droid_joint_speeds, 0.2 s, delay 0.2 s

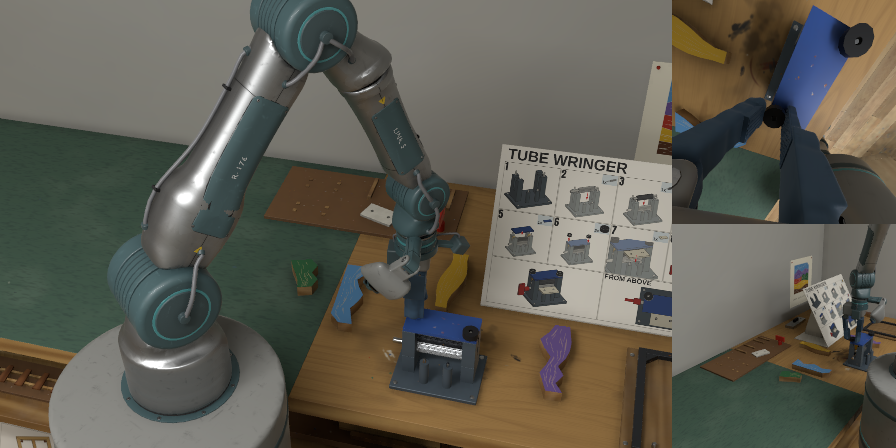R joints 28 30 128 0 23 -139, 401 -195 123, 0 0 -100, -93 -37 0, 24. Torso joints 265. Base. Camera -662 -732 1238, 66 43 -62, 52 -85 -3

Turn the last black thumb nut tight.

[-0.06, -0.02, 0.04, 0.00, -0.05, 2.14, 0.85, 0.000, 0.000, 0.000, 0.00]
